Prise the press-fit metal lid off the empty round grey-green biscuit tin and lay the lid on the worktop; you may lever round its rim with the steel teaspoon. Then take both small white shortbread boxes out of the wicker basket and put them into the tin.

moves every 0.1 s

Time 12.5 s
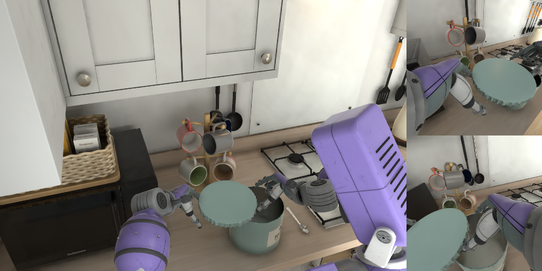C532 R543675441429569515511490599061t515494624i515598626m506543574r490540566e637654450 L496677427554583512505511401060t515504625i515401625m506456574r490460566e475657326

R462501501505491515500t514507501 L471501482499497500500i505509502
R465501505504489514500 L475502483499497500500
R467501507503487513500 L478503483499498500500
R467502509502486511500t513510502e504515500 L481503484499499500500i505509502
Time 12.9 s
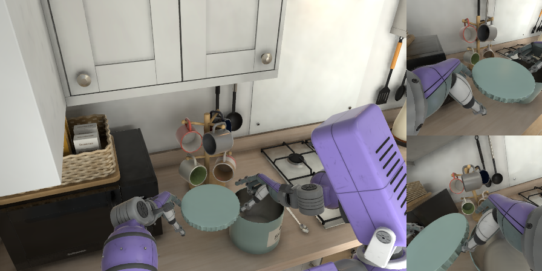C532 R530675442417555503494486599063t516493624i515598626m506543574r490540566e636661451 L484677420553583515512510401060t515504625i514402625m506456574r490460566e477659320

R468503510501485508500e504511500 L484503485499499500500i505509502
R469505509501484505500t512512502e499508499 L486505485499499500500
R469506507500484502500t511513502e496503500 L488506486499499499500i507509502
R470507503500485498500t510513502e487493499 L489507486499499499500i507509502
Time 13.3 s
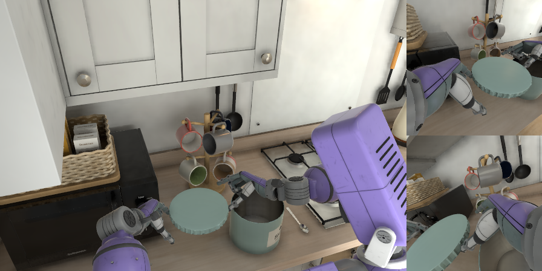C532 R518677445416552483471484594062t518493624i515598626m506543574r490540566e638663451 L476679414553583517518509402059t515504625i514403625m506456574r490460566e478660316

R471507499500488493500t509513502e479484498 L490508486499500498500
R474508493500492489500t508514502e474477497 L491510487499501497500i507508502
R477510488500496485500e468472494 L492512490499501497500i508506502
R481512484501500483500e464473491 L493513492499501497500
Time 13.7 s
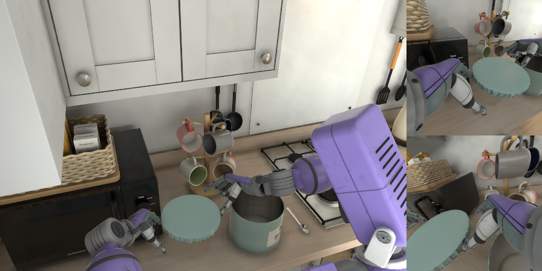C532 R510681442430566473457490590060t515495624i515598626m506543574r490540566e630654450 L471682409555582518522507403058t515504625i514405626m506456574r490460566e480662312

R483512482502503482500t509513501e462474488 L494514493499501496500i508504501
R486517481501506482500e461481486 L495517495499502496500
R487518481501508482500 L495518496499502496500i507504501
R489523480502509482500t513510501e459497483 L495523497499502496500e500500502
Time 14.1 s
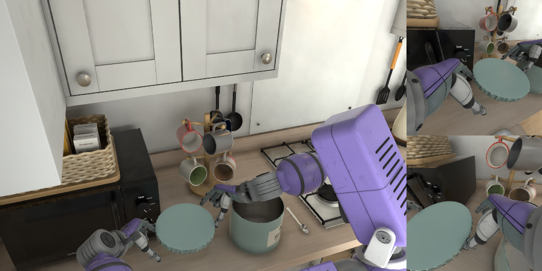C532 R506689435447582479461499592056t512499624i515598626m506543574r490540566e616646445 L467689407558579518524504403059t515504625i516403625m506456574r490460566e480662312

R489526480503510484500t514509501e459512482 L495527498499503496500e498501505
R489531482503510485500t514507501e460525482 L496533500498503497500
R489536484503510487500e461529480 L496537501498503497500
R490536487503509491500t515506501e468529481 L497538501498503497500
